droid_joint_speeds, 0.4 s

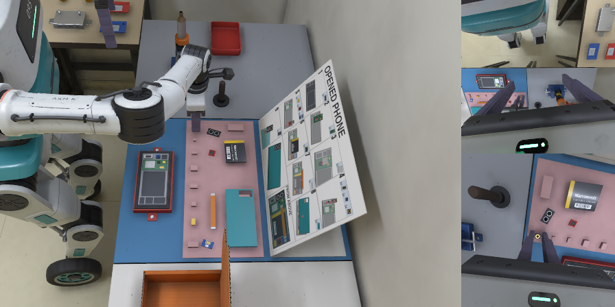R joints 93 14 -114 82 -83 67 73, 485 -53 27, 0 0 -100, -11 -99 0, 21. L joints 109 31 -77 124 -63 99 -83, 292 90 285, 0 0 -100, 0 100 0, 128. Torso joints 369. Base. Camera 398 -758 981, 15 52 -84, 98 -17 7

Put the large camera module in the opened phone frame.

[0.04, 0.00, -0.01, 0.02, 0.03, 0.00, 0.00, 0.93, 0.00, 0.00, 0.00, 0.01, -0.01, 0.00, 0.00, 0.00, 0.003, 0.000, 0.000, 0.000]
